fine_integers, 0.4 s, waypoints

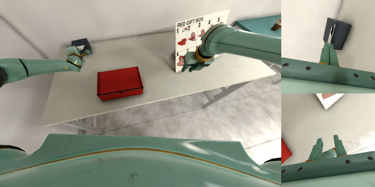R 505 -236 152, 27 1 -96, 3 -100 -1, 30. L 694 458 110, 89 37 -26, -23 -10 -97, 0. Base. Camera 139 3 537, 48 2 -88, 4 -100 0
50513,-23601,15249,-31027,-392,-4249,3005,69448,45784,10976,-15900,10596,-8209,0,0,0,0

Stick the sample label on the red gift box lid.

50482,-23587,15272,-31029,-392,-4259,3005,59863,34488,17295,-15844,11255,-8409,0,6,-12,-3
